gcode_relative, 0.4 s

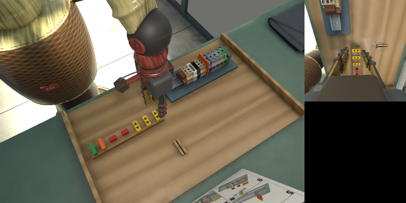R 443 322 89, -1 2 -100, 98 19 0, 45. Camera 738 235 644, -48 12 -87, 33 94 -5

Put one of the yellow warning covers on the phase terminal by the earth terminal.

G91 G1 X3.7 Y-4.2 Z-14.5 A-0.4 B0.2 C0.0 S45.5
